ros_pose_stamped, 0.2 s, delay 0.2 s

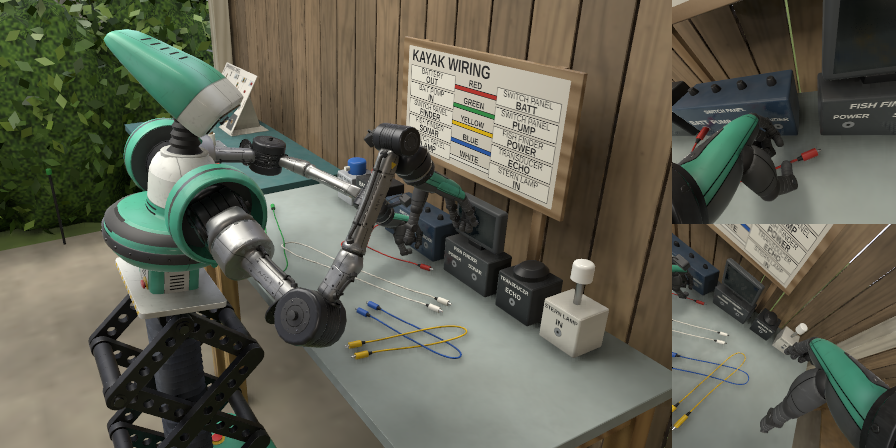R 390 -452 320, 0 0 -100, 100 0 0, 96, tips 15 -12 123, 21 106 124, 4 106 125, -13 107 122, -28 104 102. L 624 -77 40, 16 -34 -93, -91 -42 0, 13, tips 18 -27 106, 18 -67 107, 6 -44 74, -10 -40 66, -22 -39 60. Base. Camera -259 -1261 805, 43 80 -42, 88 -48 -1
right_pose: {position: {x: 0.3899, y: -0.4516, z: 0.3197}, orientation: {x: -0.707, y: -0.707, z: 0.000, w: 0.000}}
right_gripper: {position: 0.0960}
right_thumb: {thumb_x: 0.0149, thumb_y: -0.0119, thumb_z: 0.1231}
right_index: {index_x: 0.0211, index_y: 0.1056, index_z: 0.1242}
right_middle: {middle_x: 0.0039, middle_y: 0.1062, middle_z: 0.1253}
right_ring: {ring_x: -0.0125, ring_y: 0.1067, ring_z: 0.1216}
right_little: {little_x: -0.0282, little_y: 0.1043, little_z: 0.1022}
left_pose: {position: {x: 0.6236, y: -0.0774, z: 0.0403}, orientation: {x: 0.828, y: -0.528, z: 0.160, w: 0.103}}
left_gripper: {position: 0.0129}
left_thumb: {thumb_x: 0.0176, thumb_y: -0.0272, thumb_z: 0.1061}
left_index: {index_x: 0.0176, index_y: -0.0665, index_z: 0.1075}
left_middle: {middle_x: 0.0063, middle_y: -0.0437, middle_z: 0.0740}
left_ring: {ring_x: -0.0102, ring_y: -0.0401, ring_z: 0.0658}
left_little: {little_x: -0.0217, little_y: -0.0389, little_z: 0.0596}
base: {forward: 0.0000, left: 0.0000, turn_left: 0.000}

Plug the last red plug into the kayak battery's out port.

right_pose: {position: {x: 0.3899, y: -0.4517, z: 0.3196}, orientation: {x: -0.707, y: -0.707, z: 0.000, w: 0.000}}
left_pose: {position: {x: 0.6264, y: -0.0896, z: 0.0328}, orientation: {x: 0.835, y: -0.516, z: 0.162, w: 0.101}}
left_thumb: {thumb_x: 0.0172, thumb_y: -0.0266, thumb_z: 0.1061}
left_index: {index_x: 0.0176, index_y: -0.0663, index_z: 0.1074}
left_middle: {middle_x: 0.0063, middle_y: -0.0438, middle_z: 0.0741}
left_ring: {ring_x: -0.0103, ring_y: -0.0400, ring_z: 0.0657}
left_little: {little_x: -0.0215, little_y: -0.0388, little_z: 0.0597}
base: {forward: 0.0002, left: -0.0001, turn_left: 0.000}
